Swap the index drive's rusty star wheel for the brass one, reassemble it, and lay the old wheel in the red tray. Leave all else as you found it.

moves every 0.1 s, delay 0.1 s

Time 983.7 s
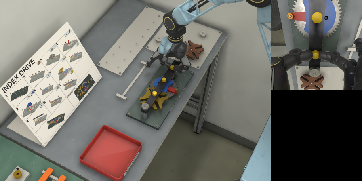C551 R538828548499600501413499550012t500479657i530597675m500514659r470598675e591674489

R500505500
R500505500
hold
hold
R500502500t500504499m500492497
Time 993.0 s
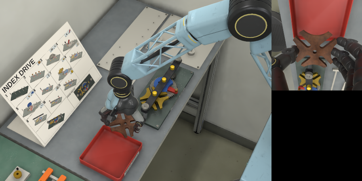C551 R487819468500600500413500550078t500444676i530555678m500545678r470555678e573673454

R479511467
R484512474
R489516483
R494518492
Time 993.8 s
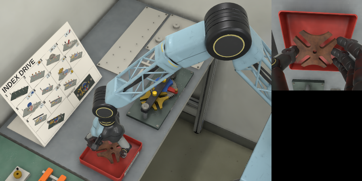C551 R476832451500600500413500550078t500444676i530555678m500545678r470555678e559683447

hold
hold
hold
R502506500
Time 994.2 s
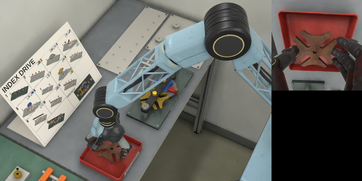C551 R476832451500600500413500550078t500444676i530555678m500545678r470555678e559683447

R503513500
R503515500
R502513500
R502510500
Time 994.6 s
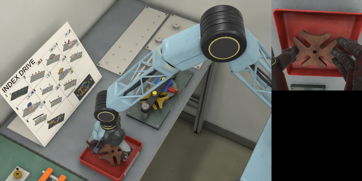C551 R477838450500600500413500550078t500444676i530555678m500545678r470555678e557685447

R501506500
R500501500
hold
hold
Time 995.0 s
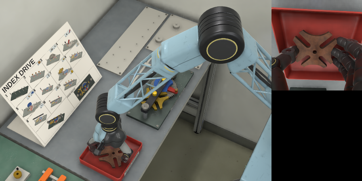C551 R477841450500600500413499550078t500444676i530555678m500545678r470555678e556686447

R500499500500500500500
hold
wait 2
R500498500500500500500
hold
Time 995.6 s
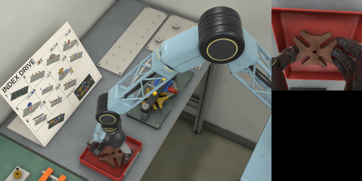C551 R477841450499600501413499550078t500444676i530555678m500545678r470555678e556686447

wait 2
Rt500524497m500486498r500488499
R500500500t500512499i500494500m500493499r500494500
Rt500499500i500500501m500500501r500500501
Ri500501500m500501500r500501500
Ri500501500m500501500r500501500
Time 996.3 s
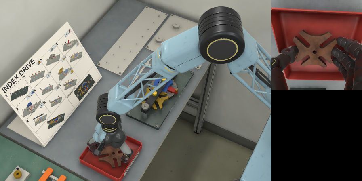C551 R477841450499600501413499550081t500442676i530556678m500546678r470556678e556686447

Rt500500501i500501500m500501500r500501500
Rt500499500i500502500m500502500r500502500
Rt500495500i500505500m500506500r500505500
Rt500491500i500508500m500513500r500508500
Rt500492500i500506500m500518500
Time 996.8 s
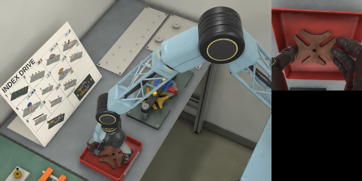C551 R477841450499600500413499550085t500440676i530558678m500548678r470558678e556686447

Rt500497500i500503500m500517499r500503500
Rm500513499
Rm500502500r500499500
Rm500497500
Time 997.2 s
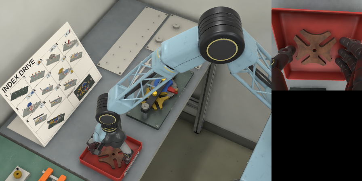C551 R477841450499600500413499550110t500434676i530563678m500567678r470564678e556686447

Rm500495501
Rm500496500
Rm500498500
hold
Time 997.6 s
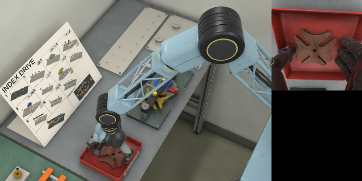C551 R477841450499600500413499550105t500435676i530563678m500563678r470563678e556686447

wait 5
R501492500500500499500
R501481500
R501468500
R501457501
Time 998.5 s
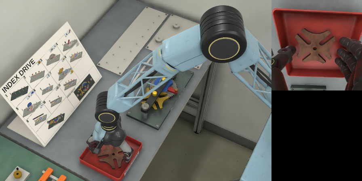C551 R477837450500600501413500550105t500435676i530563678m500563678r470563678e558684447

R504451503
R510450505
R518454508
R524459511
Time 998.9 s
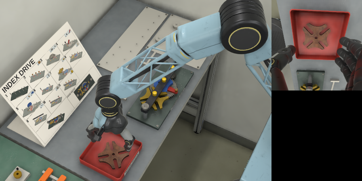C551 R480814452499600501413499550105t500435676i530563678m500563678r470563678e574672447

R525466512
R522472511499500499500
R517478509
R514483507
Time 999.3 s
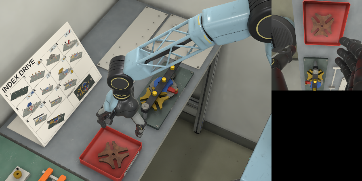C551 R489801456499600500413499550105t500435676i530563678m500563678r470563678e585666448

R509490505
R503496502
hold
hold
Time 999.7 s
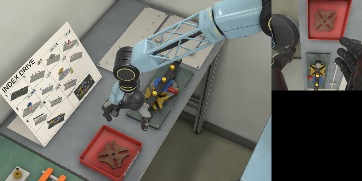C551 R493796459500600500413500550105t500435676i530563678m500563678r470563678e590664448

hold
hold
hold
hold
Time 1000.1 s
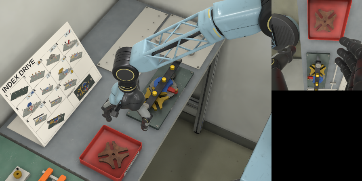C551 R493796458500600500413500550105t500435676i530563678m500563678r470563678e590664448

hold
hold
hold
hold
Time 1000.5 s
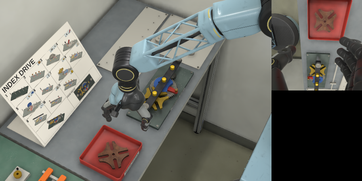C551 R493796458500600500413500550105t500435676i530563678m500563678r470563678e590664448

done
